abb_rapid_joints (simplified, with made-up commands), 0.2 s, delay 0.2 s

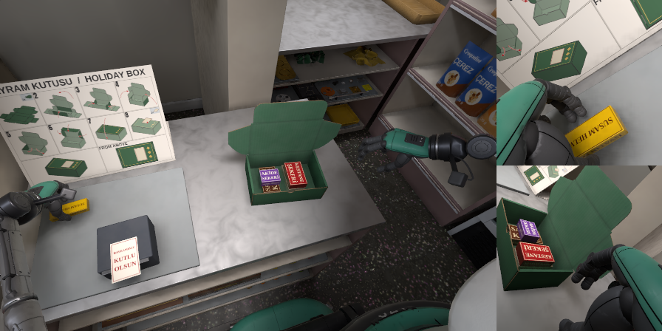R joints 26 99 -41 125 115 -18 -34, 428 -263 163, 21 20 -96, 71 64 29, 46, tips 15 17 124, 24 77 126, 6 77 125, -10 40 66, -21 39 60. L joints 42 49 -18 50 61 -52 -19, 582 560 34, 1 -1 -100, -100 -9 -1, 49, tips 15 -16 124, 23 -79 125, 6 -79 125, -10 -40 65, -21 -40 58. Torso joints 284. Base. Camera 148 205 696, 54 -21 -81, -29 -95 5
T_ROB_R: MoveAbsJ [26.3,99.1,-41.2,125.3,115.0,-18.0,-34.1], v10, fine, tool0;
T_ROB_R: g_MoveTo 45.6;
T_ROB_R: Set_thumb [15.1,16.5,124.4];
T_ROB_R: Set_index [23.6,77.3,125.8];
T_ROB_R: Set_middle [6.2,76.9,125.4];
T_ROB_R: Set_ring [-9.7,39.9,65.6];
T_ROB_R: Set_little [-21.5,38.9,59.8];
T_ROB_L: MoveAbsJ [41.5,49.1,-17.6,49.7,61.2,-51.6,-18.6], v10, fine, tool0;
T_ROB_L: g_MoveTo 48.6;
T_ROB_L: Set_thumb [15.3,-15.5,124.2];
T_ROB_L: Set_index [23.5,-79.1,125.4];
T_ROB_L: Set_middle [6.3,-79.3,125.1];
T_ROB_L: Set_ring [-10.0,-40.4,65.1];
T_ROB_L: Set_little [-21.3,-39.5,58.3];
Set_torso [283.8];
Set_base [0.0,0.0,0.0];

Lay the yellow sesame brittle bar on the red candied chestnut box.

T_ROB_R: g_MoveTo 45.7;
T_ROB_R: Set_thumb [15.2,16.4,124.4];
T_ROB_R: Set_index [23.4,76.8,125.9];
T_ROB_R: Set_middle [6.3,76.8,125.4];
T_ROB_R: Set_ring [-9.7,40.7,64.9];
T_ROB_R: Set_little [-21.3,38.9,59.8];
T_ROB_L: MoveAbsJ [41.4,48.9,-17.6,49.4,61.1,-51.3,-18.7], v10, fine, tool0;
T_ROB_L: g_MoveTo 46.0;
T_ROB_L: Set_thumb [15.1,-18.7,124.5];
T_ROB_L: Set_index [23.8,-75.0,125.4];
T_ROB_L: Set_middle [6.3,-75.3,125.4];
T_ROB_L: Set_ring [-10.1,-40.6,65.5];
T_ROB_L: Set_little [-21.4,-39.5,58.9];
